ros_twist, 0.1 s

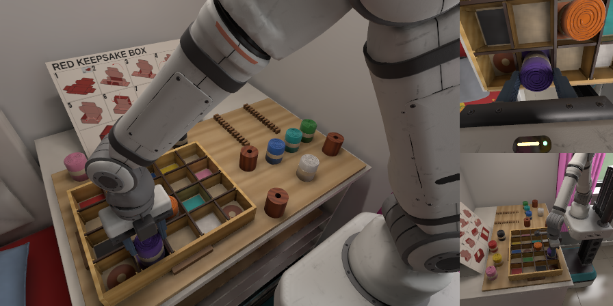R 365 371 107, -1 0 -100, 1 -100 0, 53. Base. Camera 75 399 593, 58 -44 -68, -57 -82 5

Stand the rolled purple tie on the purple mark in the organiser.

twist: {linear: {x: -0.001, y: -0.001, z: -0.053}, angular: {x: 0.05, y: -0.02, z: 0.00}}
gripper: {position: 0.043}
cmd_vel: {linear: {x: 0.000, y: 0.000}, angular: {z: 0.00}}
